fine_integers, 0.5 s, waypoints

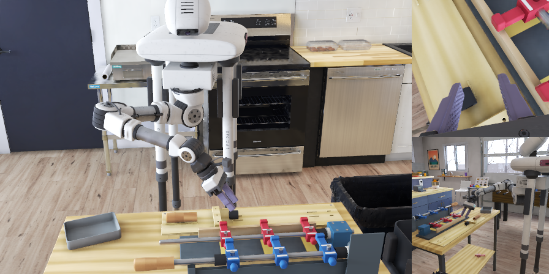R 652 216 910, 8 61 -79, 100 -9 4, 45. Base. Camera 1898 308 1670, -91 -13 -39, -13 99 -2
65194,21644,90985,-19312,-17917,-7017,4541,0,0,0

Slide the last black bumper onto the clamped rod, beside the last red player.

61966,21582,89853,-16562,-20222,-5280,4541,-1,13,6
